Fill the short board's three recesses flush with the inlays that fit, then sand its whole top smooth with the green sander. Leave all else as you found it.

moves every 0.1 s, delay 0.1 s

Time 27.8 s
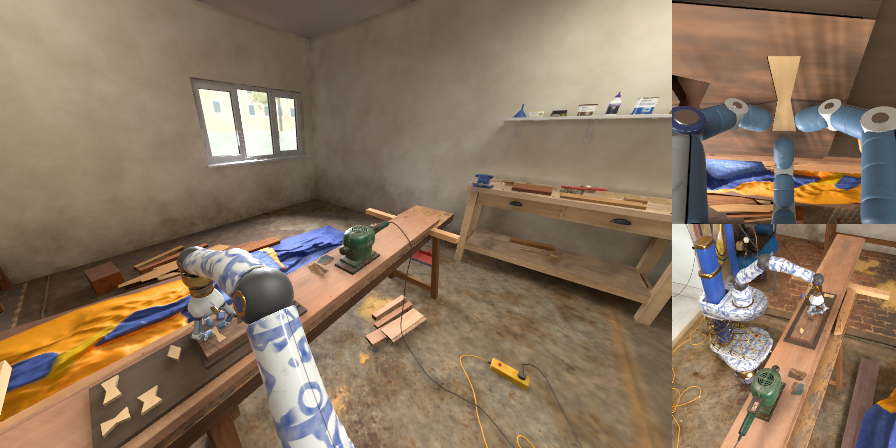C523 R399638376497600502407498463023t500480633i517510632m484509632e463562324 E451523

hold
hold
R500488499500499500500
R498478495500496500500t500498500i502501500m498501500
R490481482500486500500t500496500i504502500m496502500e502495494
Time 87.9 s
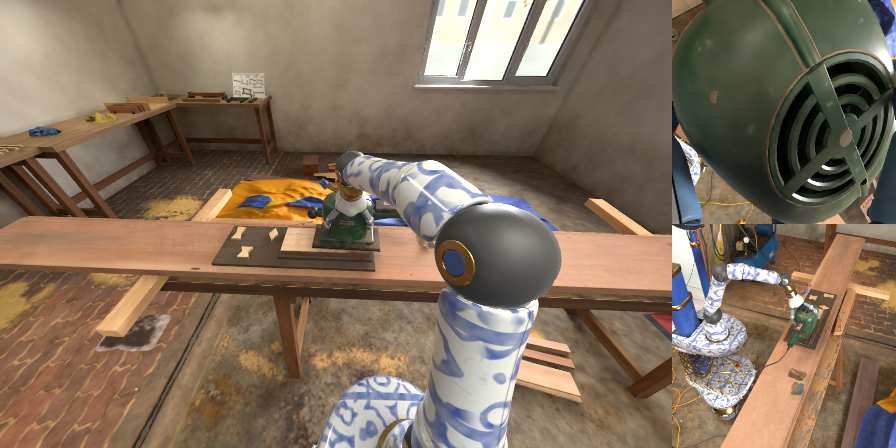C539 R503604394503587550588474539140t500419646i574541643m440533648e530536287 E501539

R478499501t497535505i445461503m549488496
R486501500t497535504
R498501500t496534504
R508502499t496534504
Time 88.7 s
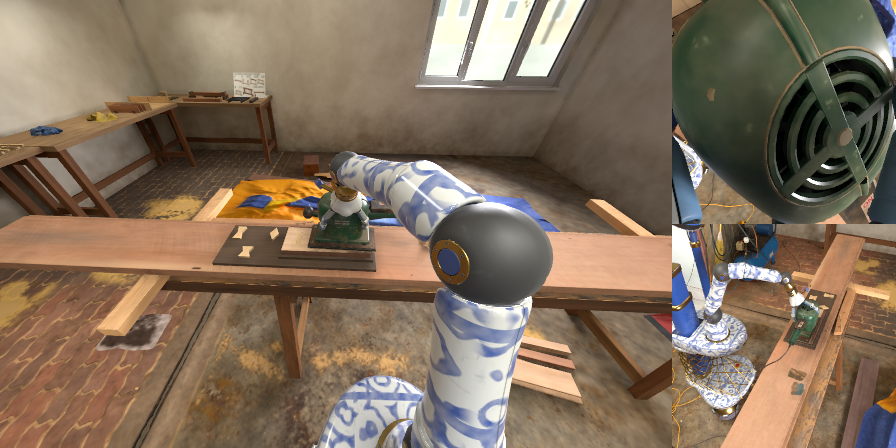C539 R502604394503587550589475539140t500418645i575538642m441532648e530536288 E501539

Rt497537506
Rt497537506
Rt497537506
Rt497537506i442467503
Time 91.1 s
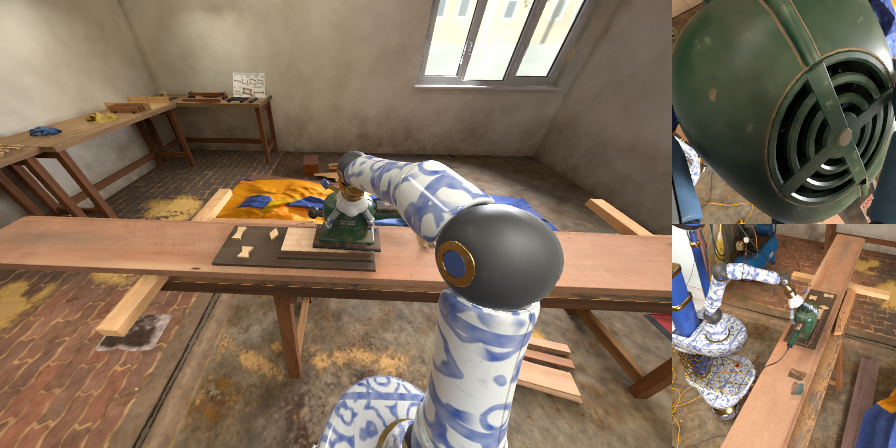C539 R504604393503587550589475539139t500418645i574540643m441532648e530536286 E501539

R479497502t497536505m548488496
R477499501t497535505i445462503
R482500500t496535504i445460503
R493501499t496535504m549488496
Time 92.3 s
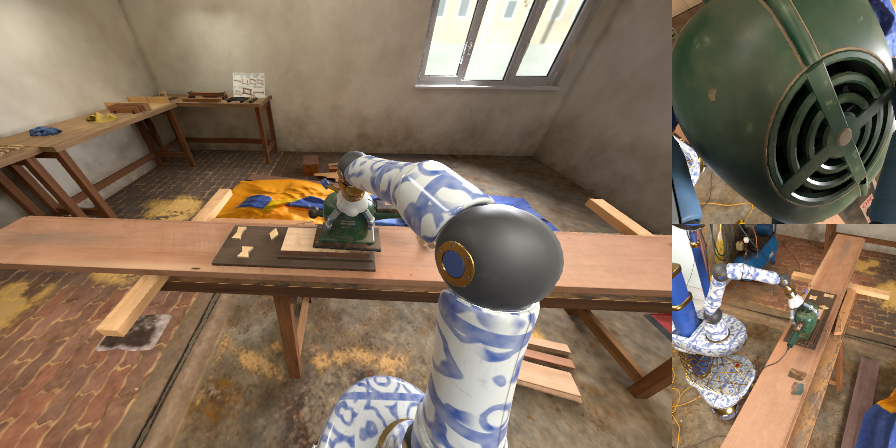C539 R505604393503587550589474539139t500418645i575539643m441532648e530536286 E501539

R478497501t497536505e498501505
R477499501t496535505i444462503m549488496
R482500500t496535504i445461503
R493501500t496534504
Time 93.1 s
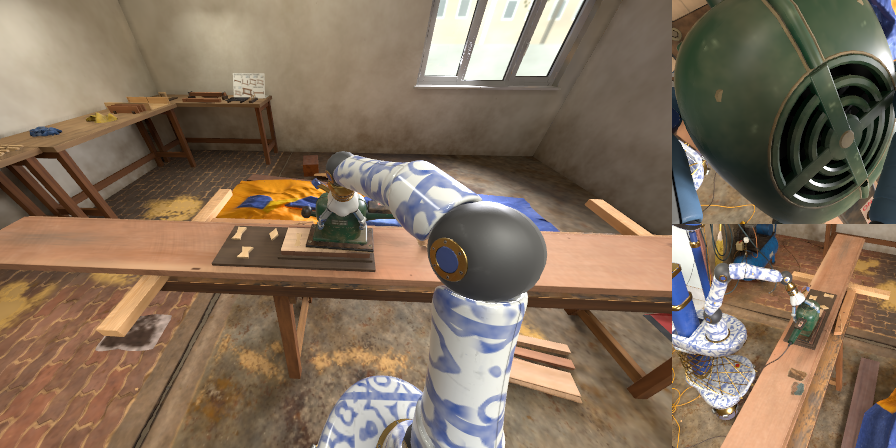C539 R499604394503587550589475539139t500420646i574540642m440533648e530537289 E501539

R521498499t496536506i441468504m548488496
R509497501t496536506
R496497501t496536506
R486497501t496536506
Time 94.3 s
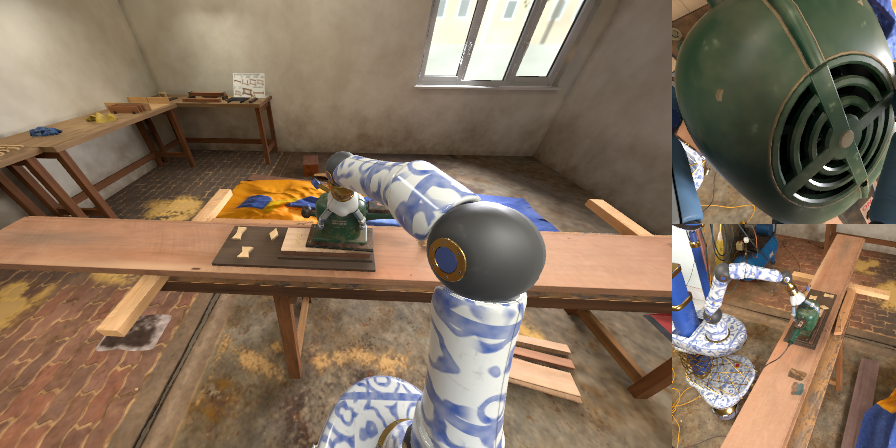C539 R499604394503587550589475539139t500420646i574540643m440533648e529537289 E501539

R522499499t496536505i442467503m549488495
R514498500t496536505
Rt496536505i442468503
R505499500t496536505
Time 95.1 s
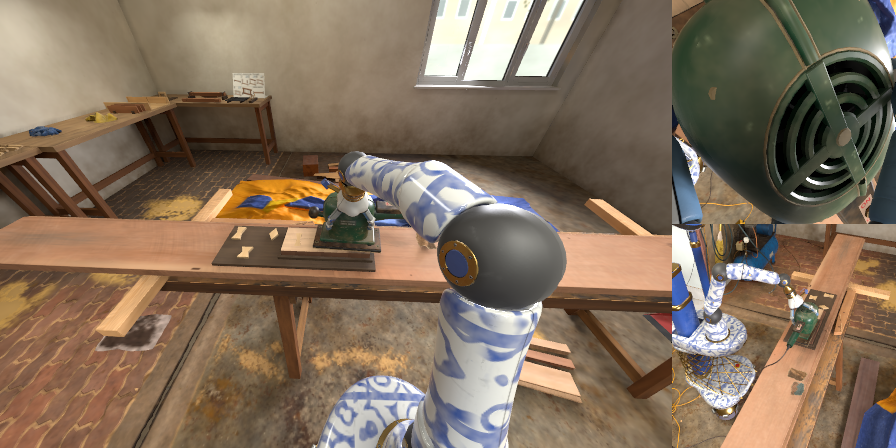C539 R505604393503587550588475539139t500418645i574539643m441531648e531536286 E501539

Rt496537505
Rt496537505
R504499500t496537505
R499498500t496537506
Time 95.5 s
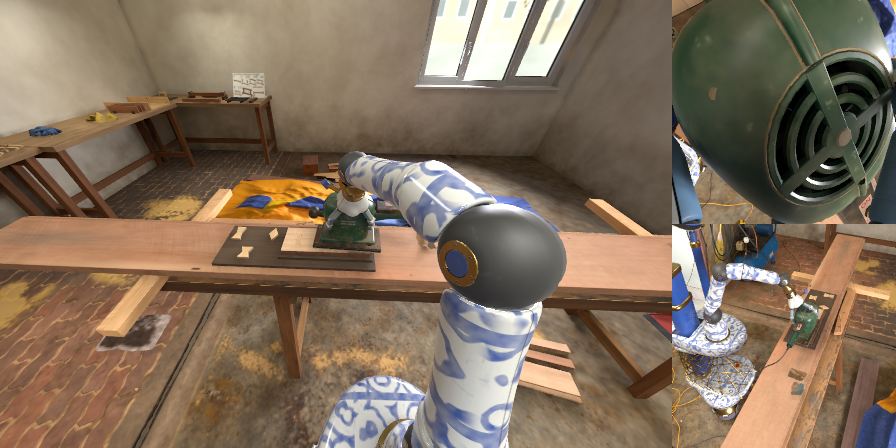C539 R505604393503587550589475539139t500418645i574539643m440531648e531536286 E501539

R493497500t496537505m549488495
R485497499t496536505
R478498497t496536505m549488496
R476499495t496535505i446464503m549488496
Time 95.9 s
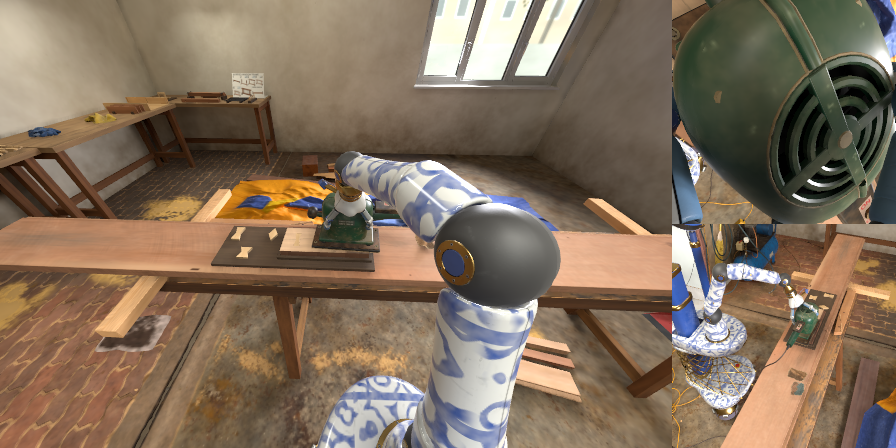C539 R502604393503587550588474539139t500420646i572542643m439533648e530536287 E501539

R482500494t496534505i446462503m550488496
R493501493t496534505m551487496
R505502492t496534505
R514501491t496533505i444462504
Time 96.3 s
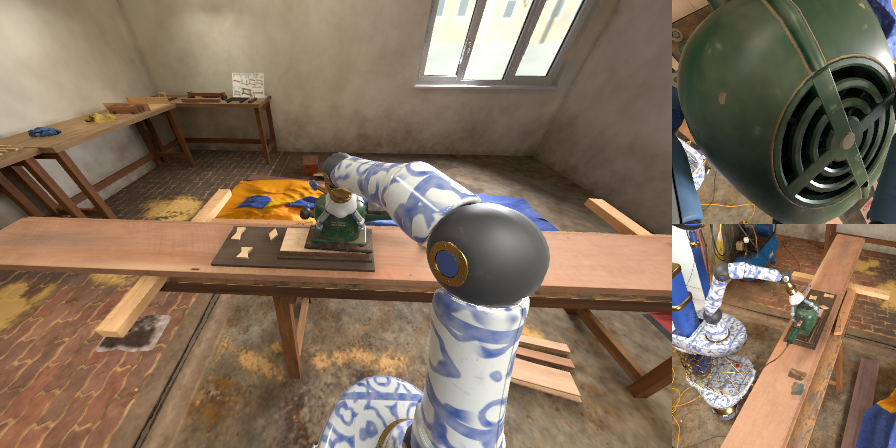C539 R497604392502587550589475539139t500422646i573543642m440534648e528536287 E501539

R522501491t496534504m550486495
R523499493t496535505i440467504m549486495
R518498496t496535505
R506497499t496535505m549487495
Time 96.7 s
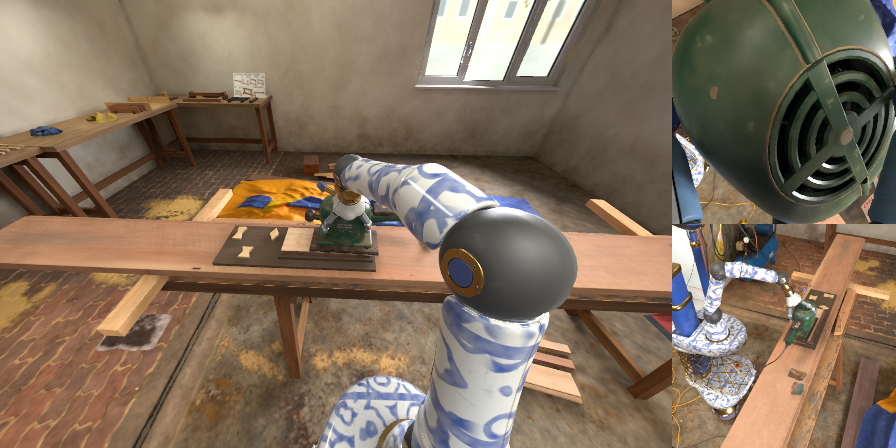C539 R503604389502587550588475539139t500419646i576539642m442533648e530535283 E501539

R496497500t496535505m549487495
R486497500t496535505
R479498501t496535505
R478499501t496534505i442464503m548488496
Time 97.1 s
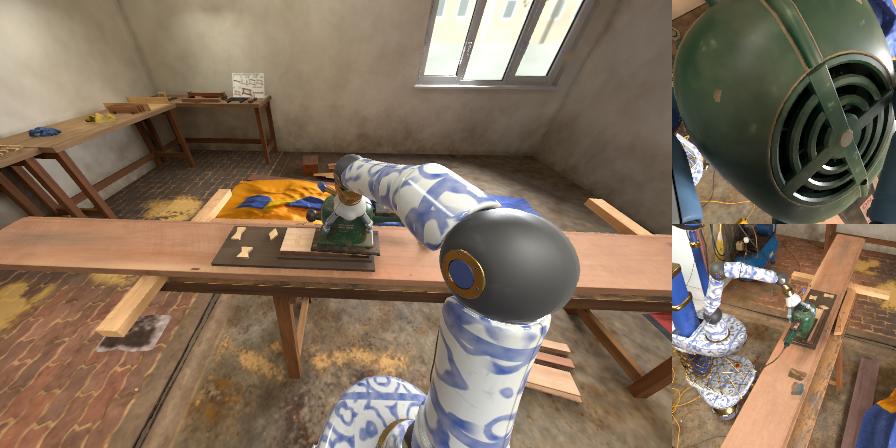C539 R502604389503587550588475539139t500420646i574542643m440533648e529535283 E501539

R483500500t496534505i443462503
R494501499t496534505m551486496
R505502499t496533504m551486496
R514501498t496533504
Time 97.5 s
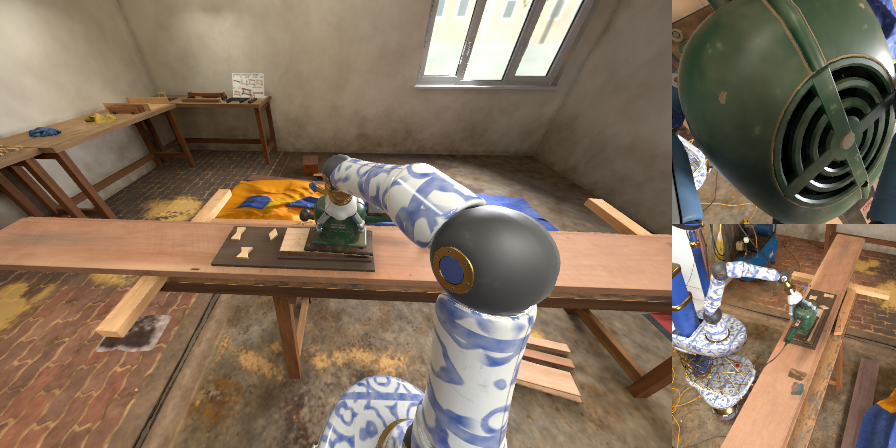C539 R497604390502587550589475539139t500421647i573543642m439534648e528535285 E501539

R522501498t496533505
R524499498t496534505i441465503m550487495
R520498500t496535506i440468504
R507497500t496536506i440468503
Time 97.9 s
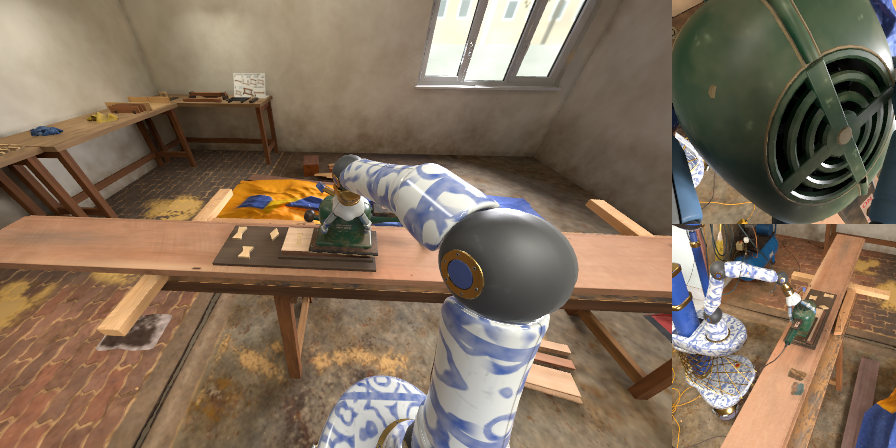C539 R503604389503587550588475539140t500418645i575539643m441532648e530535283 E501539

R495497500t496535506
R485497501t496535505
R478498501t496535505m549488496
R477499501t496534505i443463503m548489497
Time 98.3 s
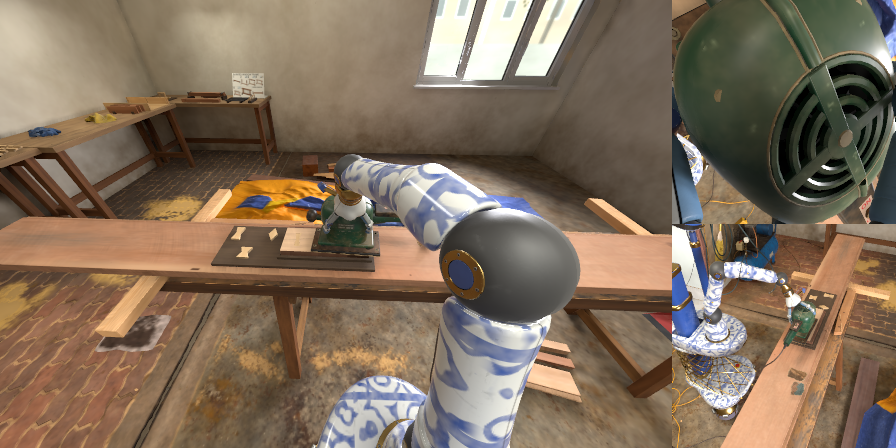C539 R502604389503587550588474539139t500420646i573542643m439533648e529535283 E501539

R483500500t496533505m549488497
R495501499t496533505m552487496
R505502499t496533505
R514502499t496533505i444461503
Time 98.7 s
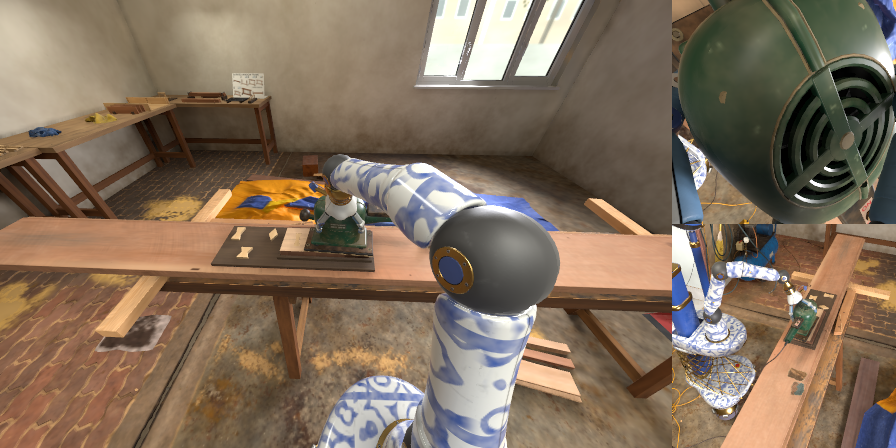C539 R497604390503587550589475539139t500421647i573543643m439534648e528535285 E501539

R521501498t496533504i443462503
R524500498t496534505i442465503
R520498499t496536505i440469503m550488494
R508497500t496536505
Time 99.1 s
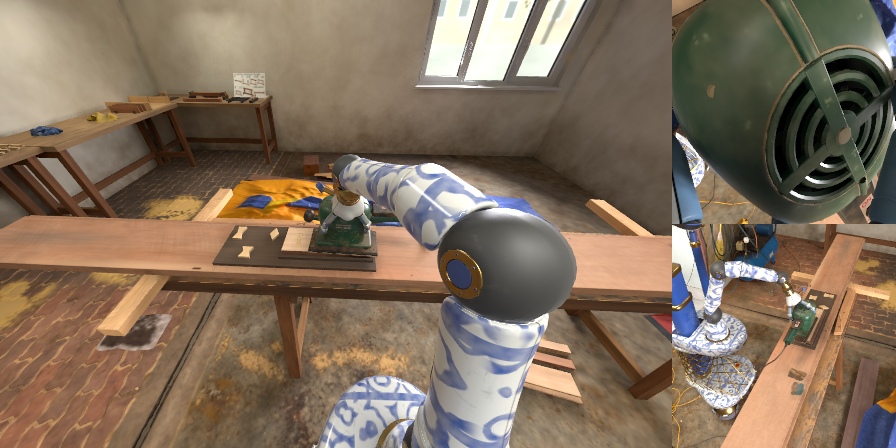C539 R503604389503587550588475539139t500418645i575538643m441531649e530535283 E501539

R496497501t496535505
R486497501t496535506i441467503m550488495
R479498501t496535505i442465503m548490496
R477499501t496534505i444462503
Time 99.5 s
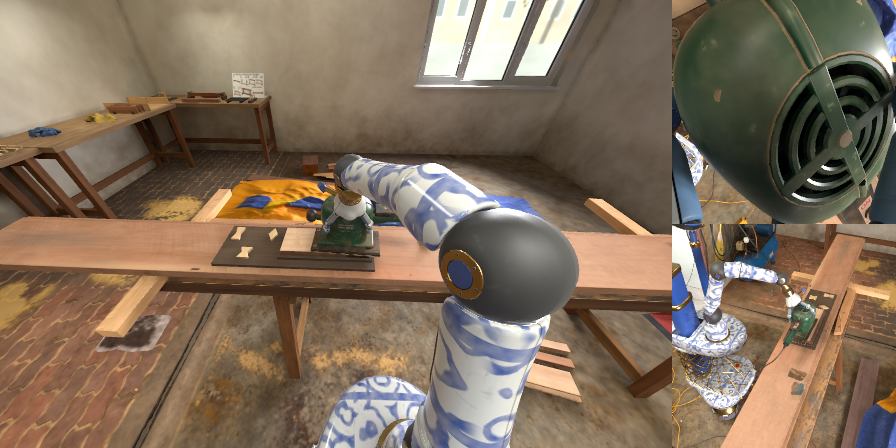C539 R502604389503587550588474539139t500420646i573543643m439532648e529535283 E501539

R482500500t496533505e500502504
R494501499t496533505m552488496e503500500
R505502499t496533505e503498495
R515502499t496533505
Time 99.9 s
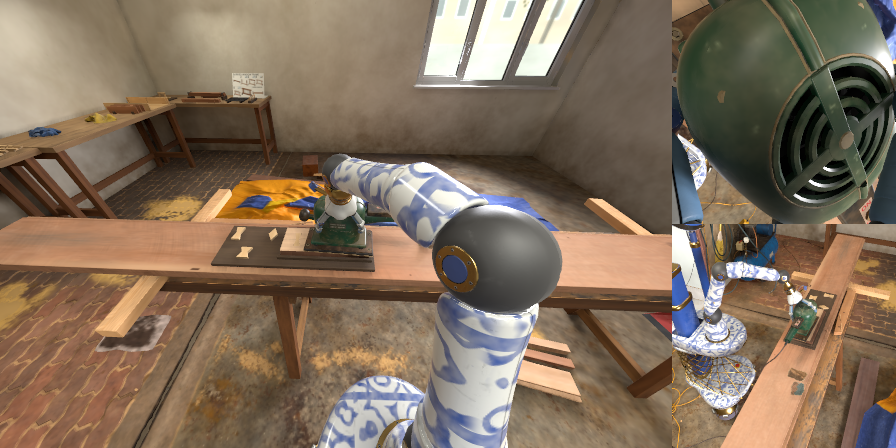C539 R497604389503587550589475539139t500421646i573543643m439533648e529535285 E501539

R522501498t496534505
R524500498t496535505i442465503m551489495
R521499500t496535505i440468503m550489494
R513498500t496535505
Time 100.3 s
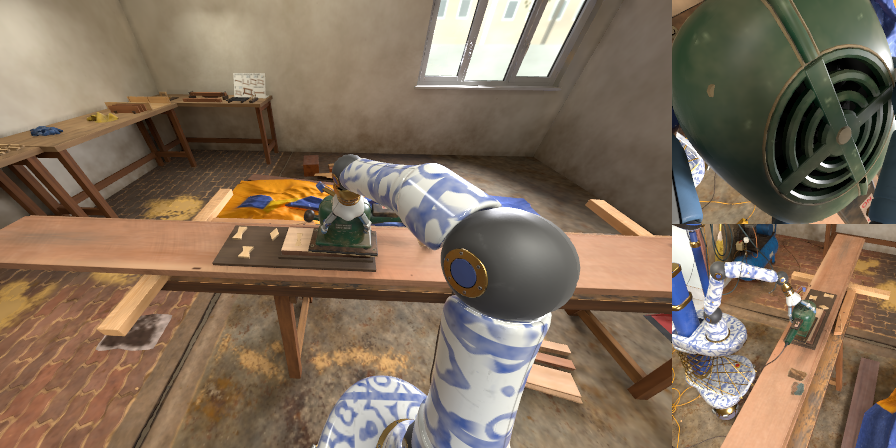C539 R503604389503587550589475539139t500418646i575539643m442532648e531535283 E501539

Rt496536505
Rt496536506i441467503m550489495
Rt496536506
Rt496536506
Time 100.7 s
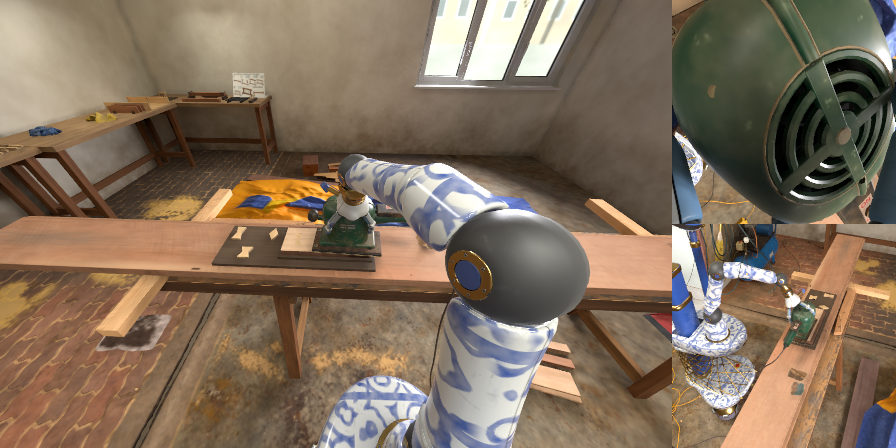C539 R505604389503587550589475539139t500418645i574539643m441531648e531534282 E501539

Rt496536506
Rt496536506m549489495
Rt496536506
Rt496536506
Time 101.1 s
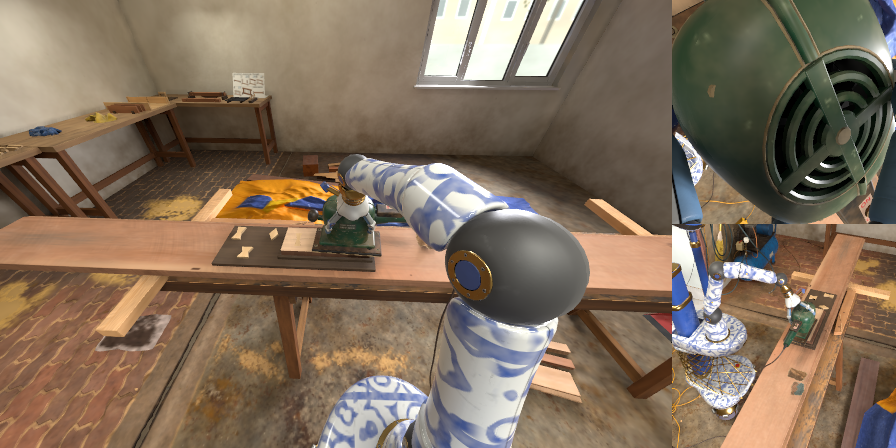C539 R505604389503587550589475539139t500418645i574540643m441531648e531534282 E501539

R501498500t496536506
R496497500t496536506
R488497501t496536506i442466503
R479498501t496536505
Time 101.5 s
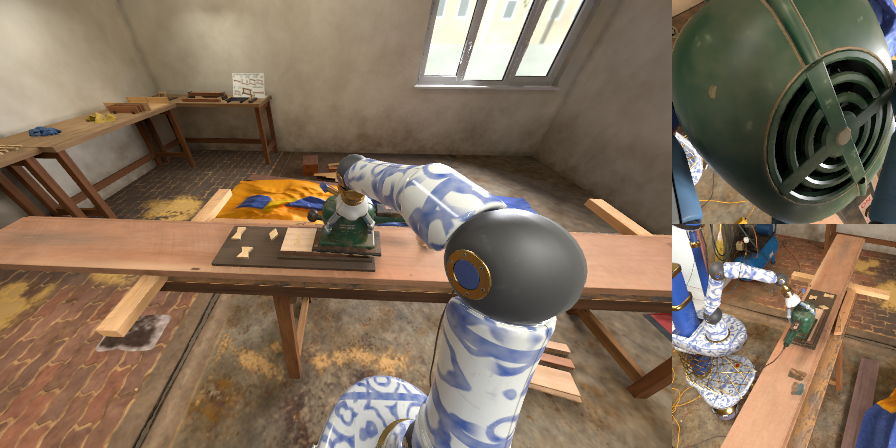C539 R504604389503587550588474539139t500418646i574541643m441531648e531535283 E501539

R476499501t496535505i444462503m549489496
R478500500t496535505m550489496
R490501500t496534505m551488496
R501502500t496534505i444460503
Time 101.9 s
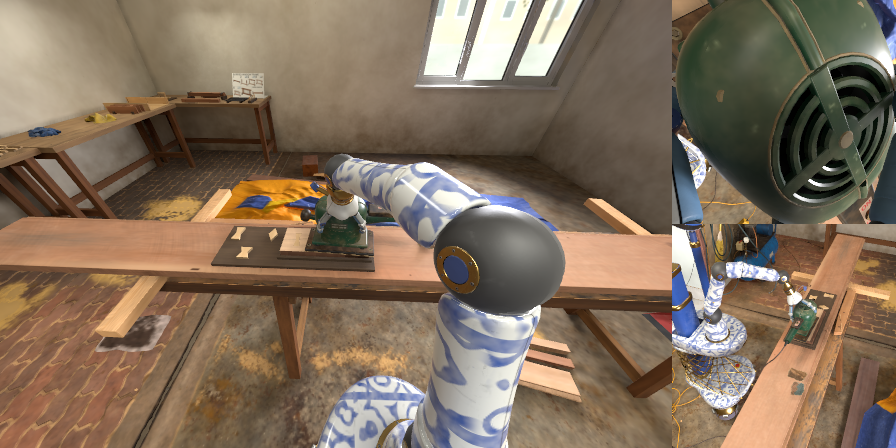C539 R497604389503587550588475539139t500421646i572543643m439533648e529535285 E501539

R511502499t496534505
R520501498t496534505
R524500498t496535505i443463503m550489495
R523499499t496536506i441466503m549489495
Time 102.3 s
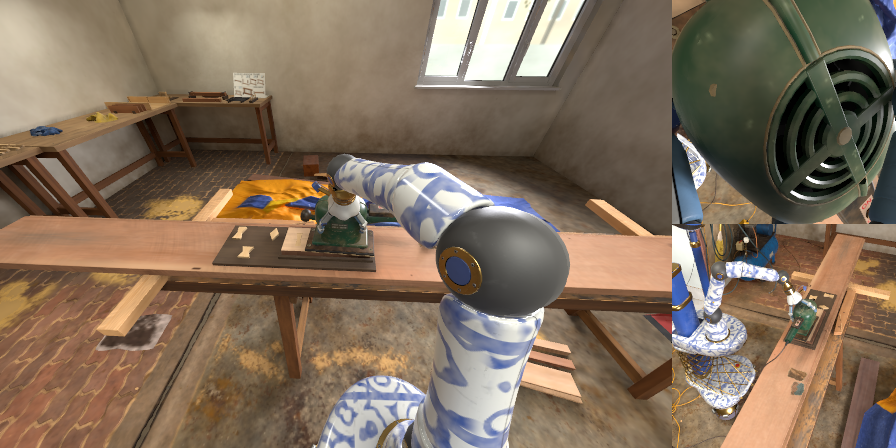C539 R500604389503587550589475539139t500418646i575539643m442531649e530535284 E501539

R513498501t496537506i441467503
R500497501t496537506
R489497501t496537506
R481498501t496536505i442465503m549489495
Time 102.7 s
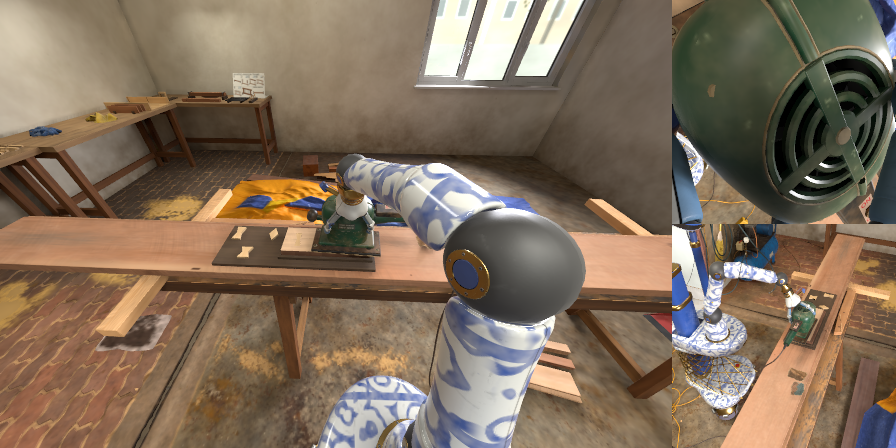C539 R504604389503587549589475539139t500418646i574540643m441531648e531535283 E501539

R477499501t496536505i443463503m549489496
R479500501t496535505i444460503m550489496
R489501500t496534505m551489496
R500502499t496534505
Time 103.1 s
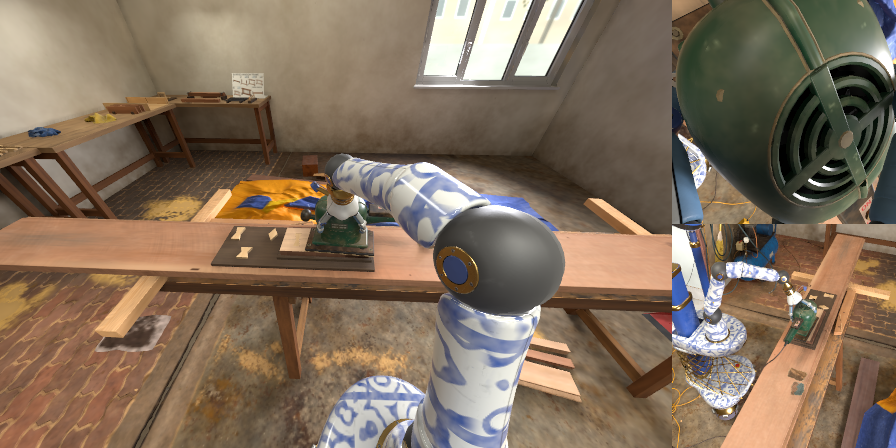C539 R497604390503587550589475539139t500421646i573543643m439533648e529535285 E501539

R510502499t496534505
R519501498t496534504
R524500498t496535505i442462503
R523499499t496536506i440466503m549489495
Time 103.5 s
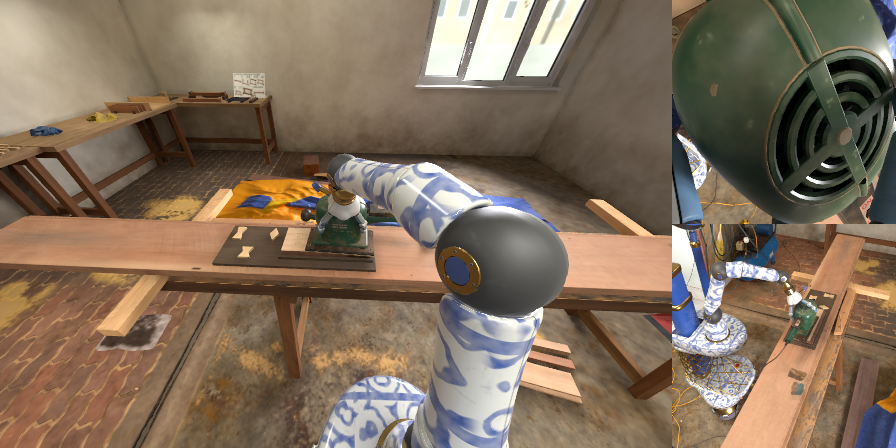C539 R500604389503587549589475539139t500418646i575539642m442532649e530535284 E501539

R512498500t496537506
R500497501t496537506m548489495
R489497501t496537506
R481498501t496537506
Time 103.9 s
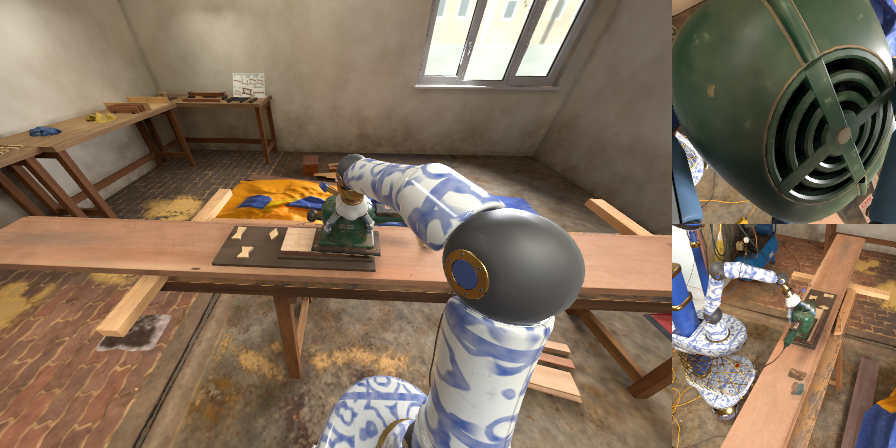C539 R504604389503587549589475539139t500418645i575540643m441531649e530535283 E501539

R477499501t496536505i443462502m549489495
R479500500t496535505m550489496
R486500500t496535505
R492500500t496535505
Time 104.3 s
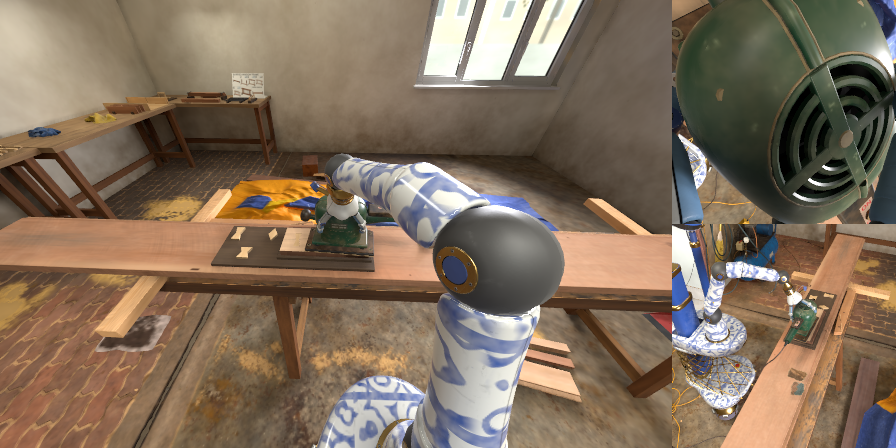C539 R497604389503587550589475539139t500421647i573543643m440533648e529535285 E501539

Rt496534504i443459502
Rt496534504
Rt496534504m550488496
Rt496534504
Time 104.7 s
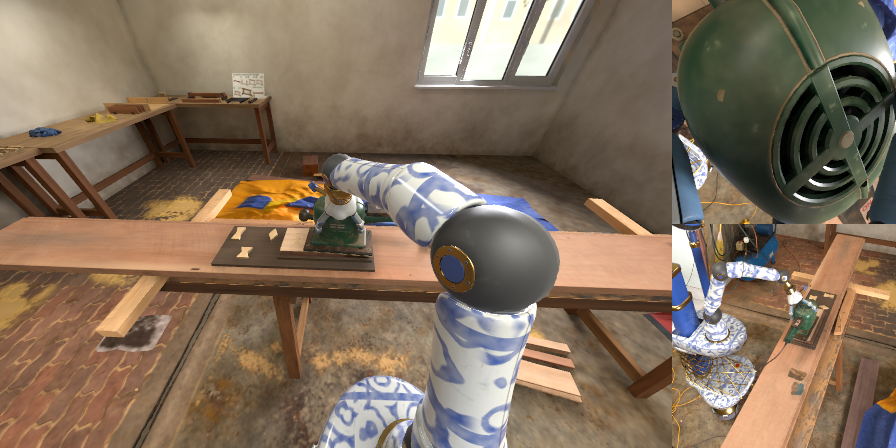C539 R496604390502587549589475539139t500421647i573543642m440534648e528536286 E501539

Rt496534504
Rt496533504m551488496
Rt496533504
Rt498522504i462474508m534489500
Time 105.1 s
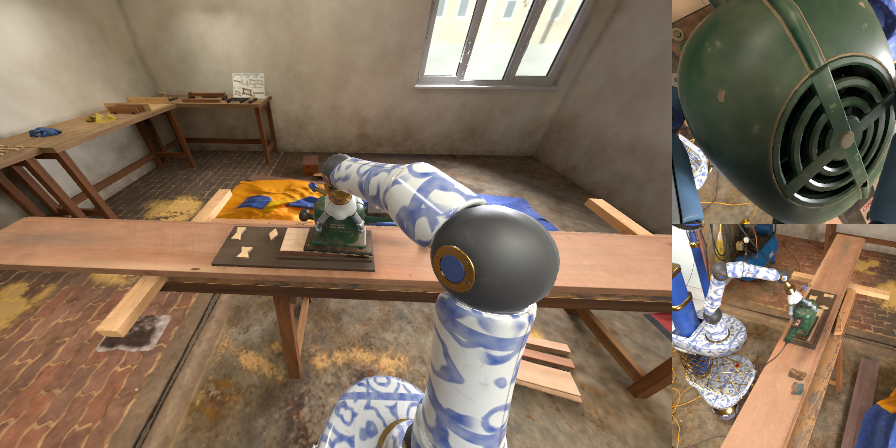C539 R496604390502587549589475539139t500422647i573543642m440534648e528536286 E501539

Rt499505502i491494505m508498502
Rt500499500i500500501m500500501
Rt500498500i500498501m500500501
Rt500498500i500497502m501500501
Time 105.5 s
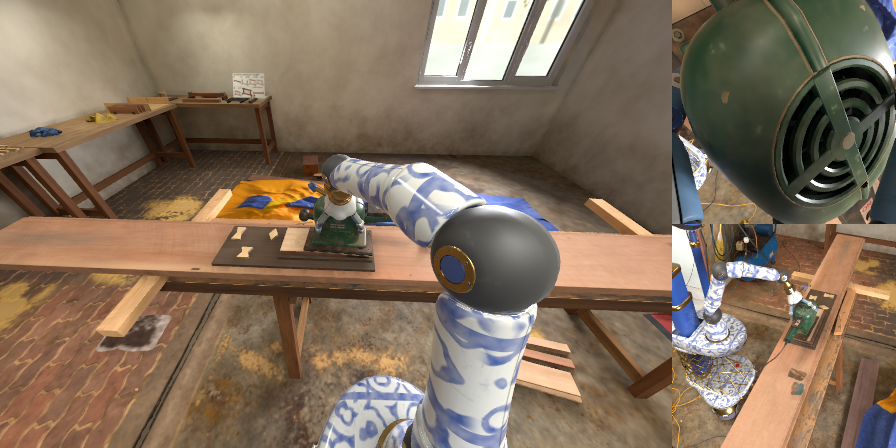C539 R496604390502587550588475539142t500421647i575547642m436536647e528535286 E501539

Rt500498500i501497502m502499501
Rt500494498i502498501m495503500
Rt500489494i504499498m488507495
Rt500489493i506500496m484510491
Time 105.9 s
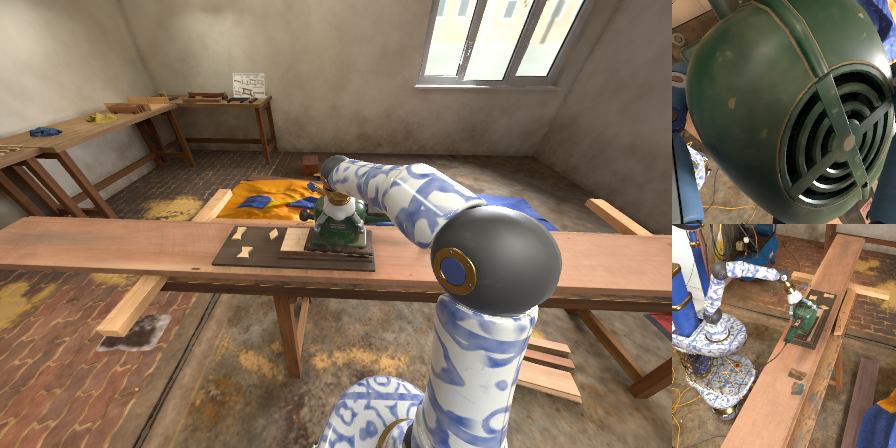C539 R495604390502586551589474539142t500417646i579548641m432539647e528535285 E501539

Rt500493495i505500496m489507492
Ri502500498m495503496
Ri499500500
Ri498500501
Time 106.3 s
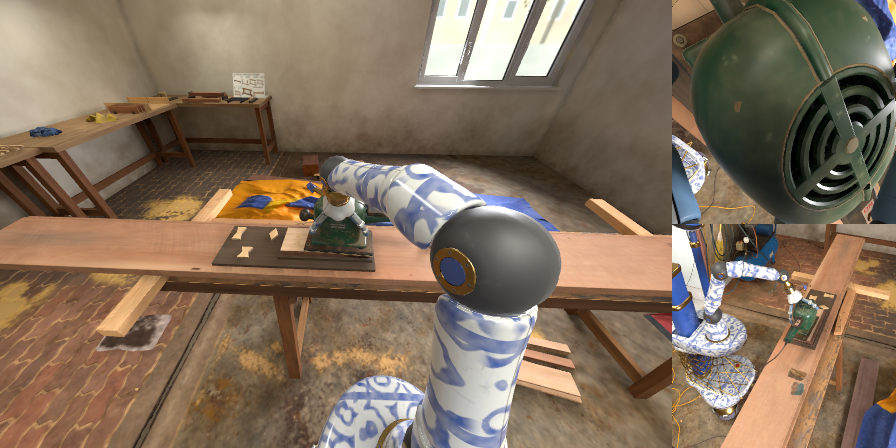C539 R495604390503586551588474539142t500406639i584547638m418548639e528535285 E501539

hold
R500498498t500497497i502502498m497501497
R500490494t500491493i508505494m492504494
R499481489t500486488i513508490m487508490
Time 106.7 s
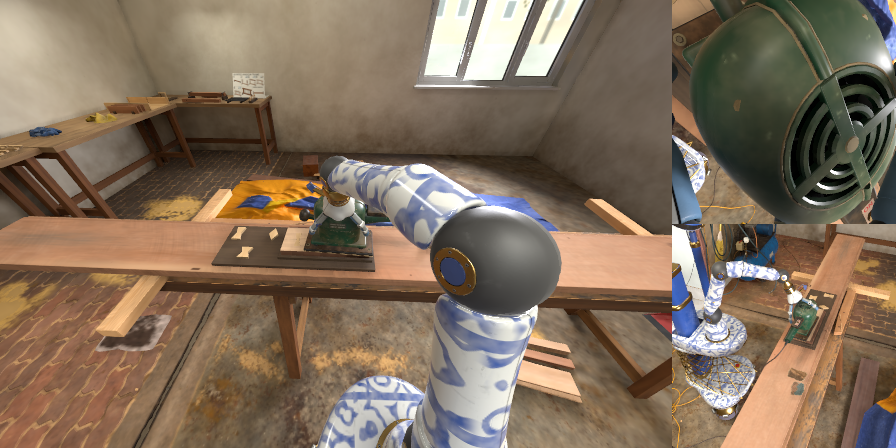C539 R495604389503586551588474539142t500405639i582547638m418547639e528535285 E501539

R499474485t500489491
R499474484
R499477487
R500483491
